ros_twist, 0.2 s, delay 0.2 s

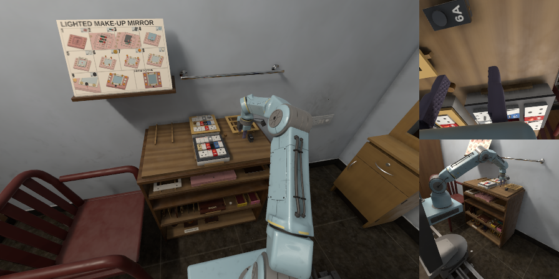R 692 -151 868, 0 0 -100, -100 -2 0, 53. Base. Head -11 40. Camera 24 169 1436, 76 -14 -64, -19 -98 0

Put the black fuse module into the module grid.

twist: {linear: {x: 0.016, y: -0.087, z: -0.007}, angular: {x: 0.00, y: 0.00, z: 0.00}}
gripper: {position: 0.053}
cmd_vel: {linear: {x: 0.000, y: 0.000}, angular: {z: 0.00}}
head: {pan: 0.00, tilt: 0.00}
